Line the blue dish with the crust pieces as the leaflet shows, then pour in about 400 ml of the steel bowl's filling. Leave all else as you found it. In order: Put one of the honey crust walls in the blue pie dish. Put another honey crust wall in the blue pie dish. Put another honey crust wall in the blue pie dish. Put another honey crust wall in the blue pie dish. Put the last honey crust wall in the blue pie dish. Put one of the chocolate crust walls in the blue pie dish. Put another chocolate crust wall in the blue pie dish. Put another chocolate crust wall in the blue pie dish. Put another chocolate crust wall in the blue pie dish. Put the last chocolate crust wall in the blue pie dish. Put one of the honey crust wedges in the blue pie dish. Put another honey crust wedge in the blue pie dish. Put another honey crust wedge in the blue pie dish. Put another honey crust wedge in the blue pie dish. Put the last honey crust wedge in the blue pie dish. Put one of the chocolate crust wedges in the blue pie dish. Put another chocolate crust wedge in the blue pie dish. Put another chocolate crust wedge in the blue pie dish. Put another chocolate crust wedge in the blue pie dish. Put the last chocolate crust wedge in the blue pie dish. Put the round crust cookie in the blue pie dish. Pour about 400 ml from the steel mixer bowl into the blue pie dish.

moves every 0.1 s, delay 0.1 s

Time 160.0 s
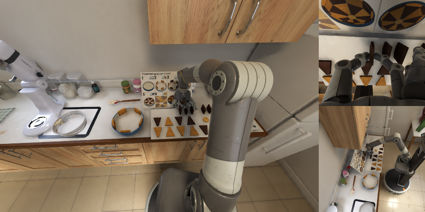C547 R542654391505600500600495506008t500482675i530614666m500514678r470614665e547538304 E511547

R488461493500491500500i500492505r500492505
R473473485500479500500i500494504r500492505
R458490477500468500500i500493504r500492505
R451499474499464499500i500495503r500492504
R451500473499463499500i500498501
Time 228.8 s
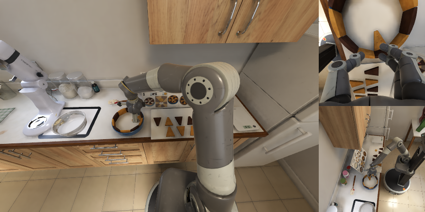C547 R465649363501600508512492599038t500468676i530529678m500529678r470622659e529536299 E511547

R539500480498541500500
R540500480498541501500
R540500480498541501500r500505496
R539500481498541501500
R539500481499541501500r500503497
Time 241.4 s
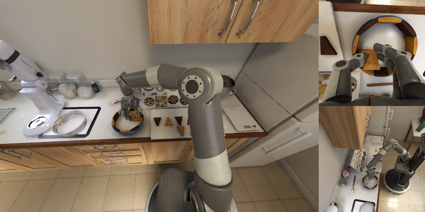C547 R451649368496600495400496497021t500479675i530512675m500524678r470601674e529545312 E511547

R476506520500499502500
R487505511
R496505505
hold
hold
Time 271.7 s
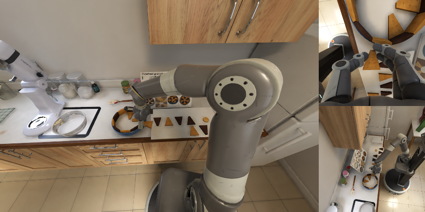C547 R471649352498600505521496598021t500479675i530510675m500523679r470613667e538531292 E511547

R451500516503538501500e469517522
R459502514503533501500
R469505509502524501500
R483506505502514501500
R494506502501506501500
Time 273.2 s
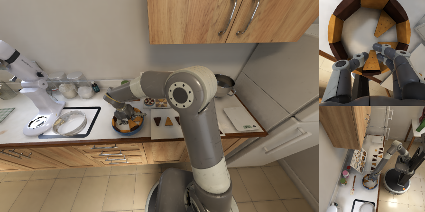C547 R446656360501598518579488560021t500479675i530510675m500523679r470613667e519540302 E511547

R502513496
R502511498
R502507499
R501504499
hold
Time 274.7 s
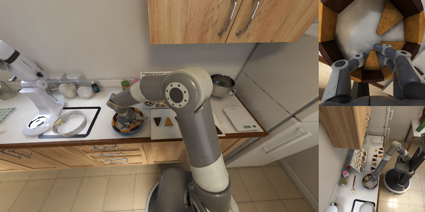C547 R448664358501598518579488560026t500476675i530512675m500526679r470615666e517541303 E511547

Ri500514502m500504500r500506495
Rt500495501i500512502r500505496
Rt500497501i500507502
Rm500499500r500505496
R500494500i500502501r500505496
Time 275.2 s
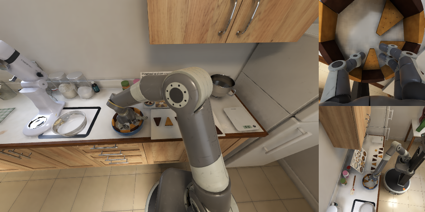C547 R448664358501598518579488560038t500469676i530528677m500530678r470617664e517541303 E511547

R500485500r500505496
R502474500500501500500r500505495
R506466500499503500500r500504496
R519470501498509500500r500504496
R539484501497518500500r500503497e520488487
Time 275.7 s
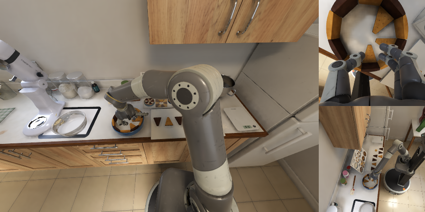C547 R450652358502599517582489557037t500469676i530529678m500530678r470620661e521538299 E511547

R553495502496525501500
R557498502496527501500
R556499501496527501500r500503497
R556500501496527502500r500503497
R557500502496527502500r500503497
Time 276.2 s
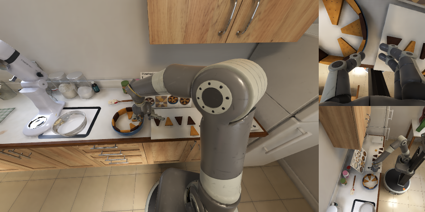C547 R479649359505599509599494513037t500469676i530529678m500530678r470618662e532531290 E511547

R558500502496527502500r500507494
R556501501497527503500
R555501501498526503500r500508493
R546504501498521502500r500503497
R531511501498514502500
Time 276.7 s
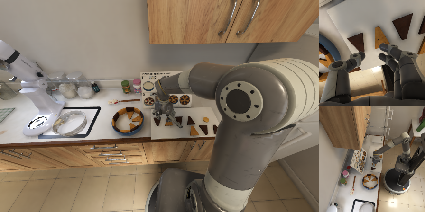C547 R510649359501600501593499463037t500469676i530529678m500530678r470625657e540527282 E511547

R516514501499508501500
R506510500
R501504500
R500502500500500499500
R500501500
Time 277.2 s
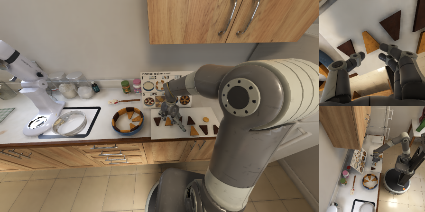C547 R516654360500600500588500453037t500469676i530529678m500530678r470625657e542528283 E511547

hold
hold
R500503500t500492500i500509500m500508500
R500506500t500491500i500510500m500509500
R501510499t500492500i500508500
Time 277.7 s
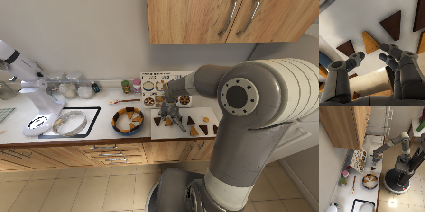C547 R516655360500600500588500453044t500466676i530533678m500533678r470625657e542528284 E511547

R501512499
R500513500
R500512500
R501510500
R501506500
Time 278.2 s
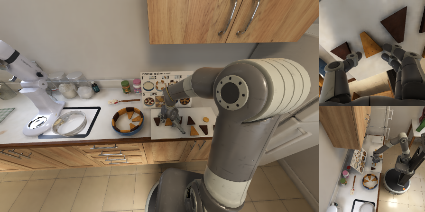C547 R516662359500600500588500453055t500460676i530538678m500538678r470625657e542529288 E511547

R500503500
R500502500
hold
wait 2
Rt500508500i500492500m500491500
Rt500502500i500498500m500498500r500499501
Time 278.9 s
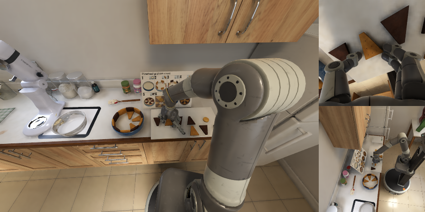C547 R516663359500600500588500453055t500460676i530538678m500538678r470625657e542530289 E511547

Rt500503499i500497499m500497499r500495505
Rt500505500i500495500m500494500r500501500
Rt500505500i500495500m500495500r500501499
Rm500495500
Rt500500501i500500501m500499500
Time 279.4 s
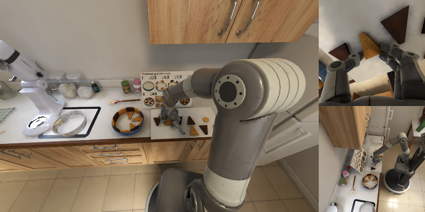C547 R516663359500600500588500453041t500466676i530531678m500531678r470624658e542530289 E511547

Rt500502499i500498499m500498499r500500499
R500500498500496500500i500498499r500498501
R501500495500488500500t500504499i500497499m500497499r500498502
R502500491500479500500m500498500r500499501e507498495
R502500489500470500500
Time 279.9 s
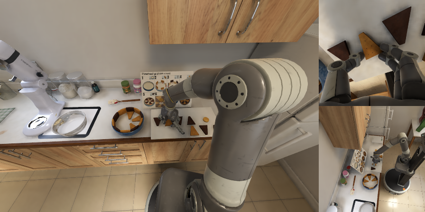C547 R517663358500600500592500461038t500467675i530530678m500529678r470617664e542529288 E511547

R502499489500465500500
R501500488500463500500
R501500490500462500500r500499500
R501500491499462500500
R499500493499462500500
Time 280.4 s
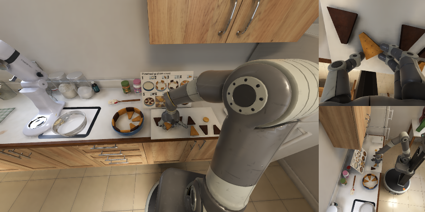C547 R517663352500600501596500526037t500468676i530530678m500528678r470617664e545528284 E511547

R497500494500462500500r500495503
R496500494500462500500
R496500494499462500500
R494500495499462500500
R492500496500462500500
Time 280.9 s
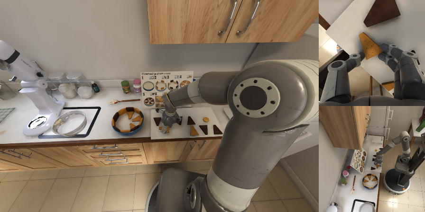C547 R516663349500600500553500585037t500468676i530530678m500528678r470611667e546527283 E511547

R491500496500462500500
R489500495500462500500e506501504
R487500494500462500500e506501504
R487500494500462500500e503502503
R485500493500462500500
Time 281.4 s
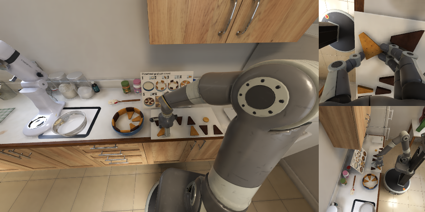C547 R510664346500600500481500598037t500468676i530530678m500528678r470611667e548528284 E511547

R484500492499463500500
R485500492499467500500
R487500493500473500500
R491500494500480500500
R494500496500487501500
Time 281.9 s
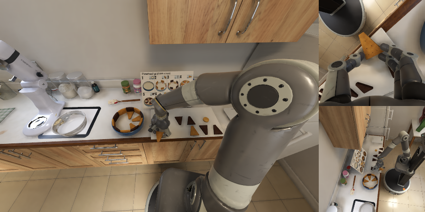C547 R502663342501600500424500565037t500468676i530530678m500528678r470611667e549528285 E511547

R497500498500494501500
hold
hold
hold
Rt500502500m500499500
R500499500t500501500i500499500
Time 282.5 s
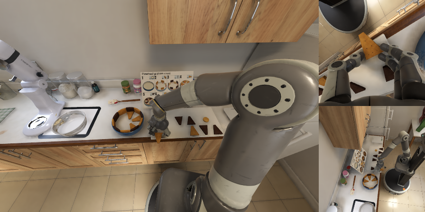C547 R500663341500600500417500555037t500468676i530530678m500528678r470611667e549528285 E511547

R500495500t500499500i500501500m500501500
R500492499500499500500t500498500i500502500m500502500
R500492496500495499500t500497500i500503500m500505500r500502499
R499494493500490499500t500497500r500507495
R498497486501481500500r500510493
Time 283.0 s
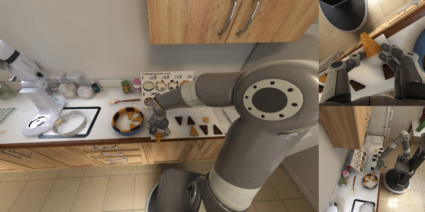C547 R500661340500600500415500553040t500467676i530532678m500530678r470611667e548527282 E511547

R497500478501472500500r500510493
R497502475501469499500r500507495
R497505478501471499500r500503497
R498509487501482500500
R500512495
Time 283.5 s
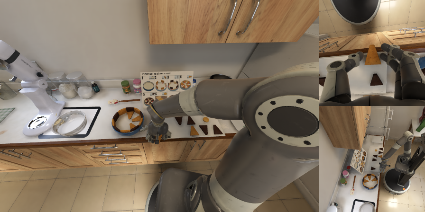C547 R499661329501600503400501506045t500465676i530533678m500533678r470623658e546525273 E511547

R501509499499499500500r500501499
R500505500
hold
hold
hold
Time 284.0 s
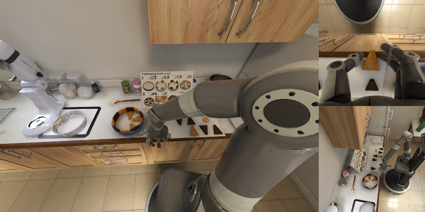C547 R498665328501600503400501500045t500465676i530533678m500533678r470624657e547526277 E511547

Rt500508500i500492500m500492500
Rt500512500i500488500m500488500
Rt500512500i500488500m500488500
Rt500501500i500499500m500499500
Rt500504499i500497499m500497499r500498502
Rt500508497i500494498m500493498r500493506
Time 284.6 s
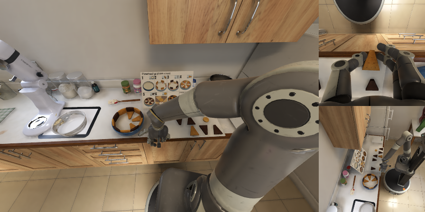C547 R499665328501600503400501500026t500474676i530523678m500524678r470624657e547526276 E511547

Rt500510497i500492498m500491498
Rt500506498i500496499m500494498r500492506
R500498500t500505499i500498500m500493498r500492506
R500496500t500505499m500492498r500492506
R500490500i500499500r500492505
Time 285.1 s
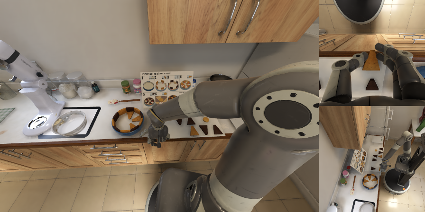C547 R499664328501600503400501500021t500478675i530517676m500522678r470613666e547525276 E511547

R500484500t500506499i500499500m500491498r500492505
R500481500t500507498i500498499m500491497r500492505
R500481500m500490497r500492505
R500486500t500508497i500497499m500489496r500493504
R500494500500500500500t500509497m500488496
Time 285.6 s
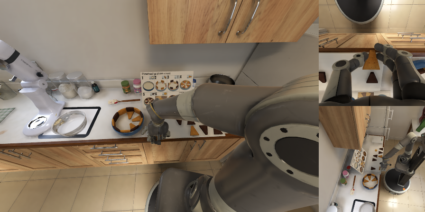C547 R499655328500600503400500500021t500478675i530515676m500522678r470601674e541523264 E511547

Ri500498500
Rt500510497i500498500m500487496r500498501
hold
Rm500486496r500508496
hold
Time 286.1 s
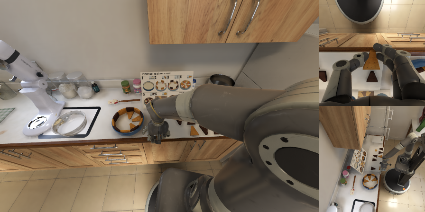C547 R499655328500600503400500500020t500479675i530512675m500523679r470598675e540523262 E511547

Rr500508495
Rr500508495
Rm500485495r500508495
Rr500508495
hold
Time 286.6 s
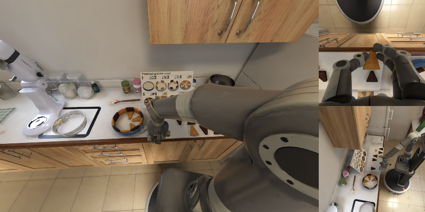C547 R499655328500600503400500500020t500479675i530512675m500523679r470614666e540523262 E511547

Rr500503498
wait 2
R497490502500498500500
R492482505500496501500
R484485509500491501500
R478494514499487501500
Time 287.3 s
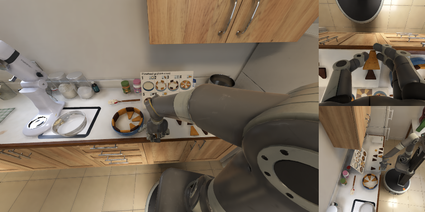C547 R497651329500600503400500497020t500479675i530512675m500523679r470616664e538523259 E511547

R475498518499485501500
R470499520499482501500
R464499522499480501500
R461500526499478501500
R458501528499476501500
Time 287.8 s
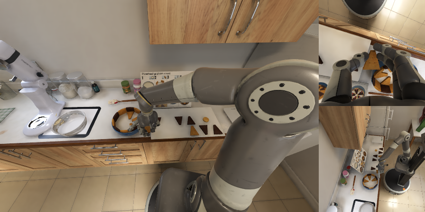C547 R481649339498600500406498466020t500480675i530512675m500523679r470616664e549529286 E511547

R455500528499474501500
R455500529499474501500
R455500529499474501500
R455500529499474500500
R455499529499475500500
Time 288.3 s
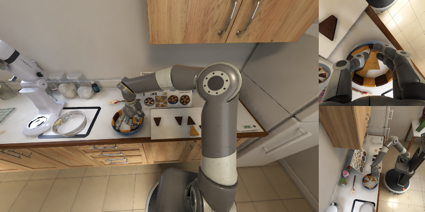C547 R457649355498600495434495425020t500480675i530511675m500523679r470616664e540545315 E511547

R456500528499476501500
R463501523500479501500
R474504517500485500500
R484506510500491500500
R493506505501496501500
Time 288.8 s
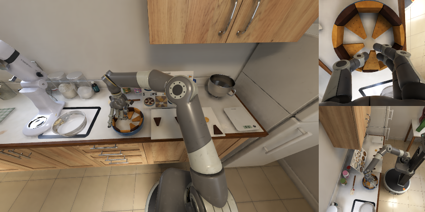C547 R435650369501600491470492405020t500480675i530511675m500523679r470616664e520563327 E511547

R499503502
hold
R500499500
hold
hold
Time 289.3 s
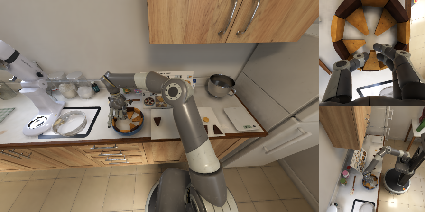C547 R433652370501600492473493404020t500480675i530511675m500523679r470616664e518565328 E511547

R500502501498500498500
R500506501496500497500
R499512501497500498500
R500515500
R499516500
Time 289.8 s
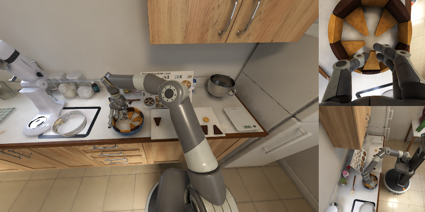C547 R433656370504599488473490404020t500480675i530511675m500523679r470616664e515568329 E511547

R497516501
R496514501
R497511501
R499507500
R500504500
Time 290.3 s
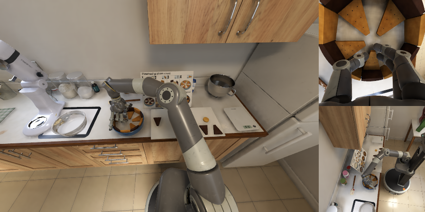C547 R432663371504599488473490404020t500480675i530511675m500523679r470616664e513572331 E511547

R499502500
hold
hold
hold
Rt500507498m500489497r500502498
Rt500502499m500496499r500501499
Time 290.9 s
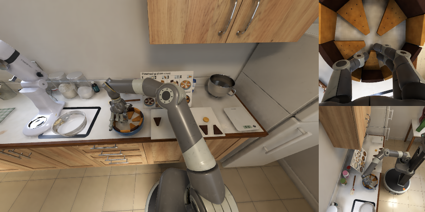C547 R431664371504599488473490404020t500479675i530511675m500523679r470616664e513573331 E511547

Rt500499500i500501500m500501500r500500501
Rt500498500i500502500m500502500
Rt500497500i500504500m500503500r500499501
Rt500496500i500505500m500504499
Rt500491500i500513502m500506499r500504497
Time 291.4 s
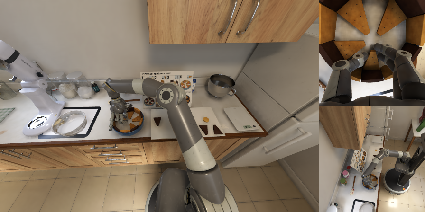C547 R431664371504599488473490404026t500477675i530514675m500526679r470616664e513573331 E511547

R500500500i500513502m500503499r500506495
Ri500511502
Rr500505496
R500498500i500503501r500504497
R500489500e501499500
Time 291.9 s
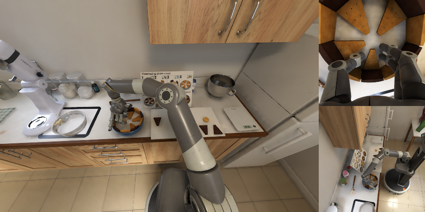C547 R431664371504599488473490404038t500469675i530528678m500530678r470622660e513573331 E511547

R501478500
R506468499500505500500
R511465496500512500500r500501499
R523476493500525500500e522468485
R535490492500537500500e532464483
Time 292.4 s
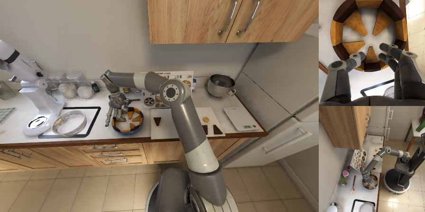C547 R435650370502599489460490409038t500468675i530529678m500530678r470624657e516566328 E511547

R541498491500543500500e537466482
R541500490500543500500e535469480
R539499489500543499500e531471476
R539499489501543499500
R540500490500543499500
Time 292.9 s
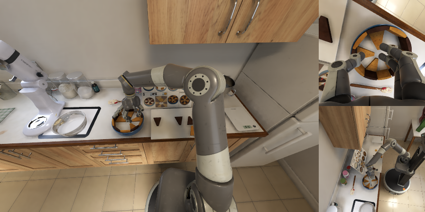C547 R456649364494600492406492467038t500468675i530529678m500530678r470625657e534548317 E511547

R540500490500543499500
R539500490500542499500
R538499490500542499500
R538499490499543499500
R539500490499543498500
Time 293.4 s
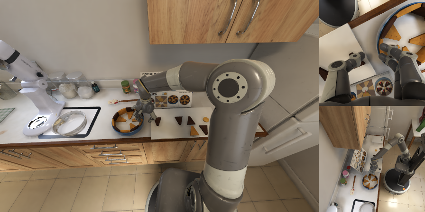C547 R478649359491600500413493548038t500468675i530529678m500530678r470625657e542533297 E511547

R539500490499542498500
R538500490499542499500
R538500490499542499500
R539500490499542499500
R538499490499543499500
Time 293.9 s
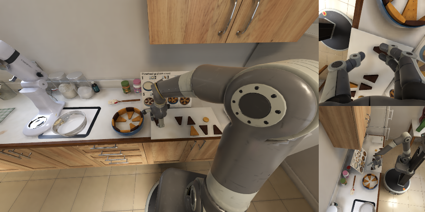C547 R500649354495600504477495597038t500468675i530529678m500530678r470625657e543526279 E511547

R538500490498543499500
R539500491498542499500
R539500491498542499500
R538500490499542499500
R538500490499543499500
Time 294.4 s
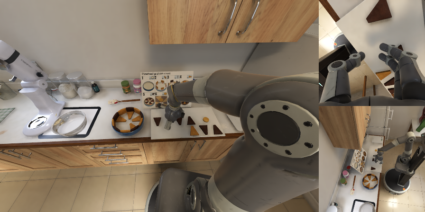C547 R522649348499600504557497582038t500468675i530529678m500530678r470625657e543524268 E511547

R538500491498543500500
R538500491498542500500
R539500490498542500500
R539500490499542500500
R538500491499542500500
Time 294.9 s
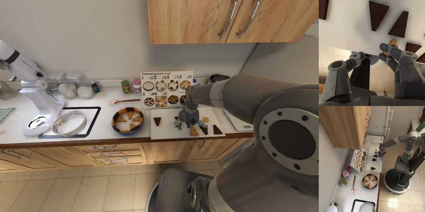C547 R543649343500600501599500512038t500468675i530529678m500530678r470625657e544523262 E511547

R536502491499540500500
R529508493500531500500
R520514495500521500500
R510513498500511500500
R503508500500504499500
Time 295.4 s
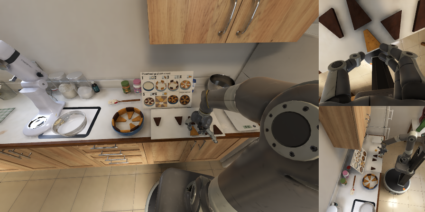C547 R559653339499600500589501454038t500468675i530529678m500530678r470625657e546523262 E511547

R500503499
hold
hold
R500503501t500495500i500505500m500504500
R500506501t500491500i500510500m500509500
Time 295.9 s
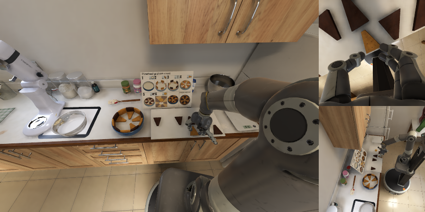C547 R559655339500600500588500453038t500468675i530529678m500530678r470625657e546523263 E511547

R500510501
R500512500
R500512500500499500500i500502500
R500511500
R500509500
